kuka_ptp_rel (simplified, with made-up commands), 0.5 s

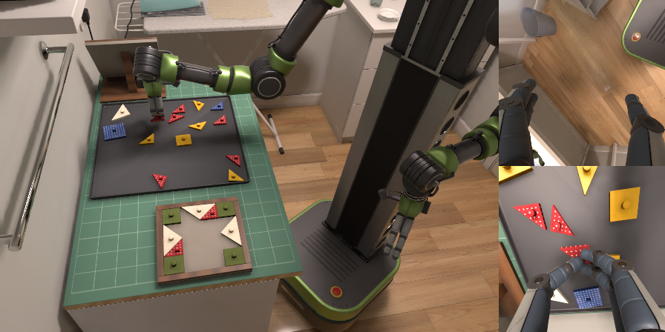R joints 33 20 86 -40 -100 -104, 468 -555 74, 0 0 -100, 48 88 0, 0, tips 0 -7 145, 12 6 147, -12 3 146. L joints -10 -43 135 0 -109 28, 213 239 21, 36 24 -90, -89 -20 -41, 126, tips 0 75 145, 12 -74 147, -12 -74 147. Torso joints 658. Base. Camera 895 369 870, -47 -50 -73, -76 64 5

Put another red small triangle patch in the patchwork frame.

R: PTP_REL {A1 -10.67, A2 -4.21, A3 6.94, A4 1.38, A5 3.29, A6 -7.66}
R: GRIP(0.3)
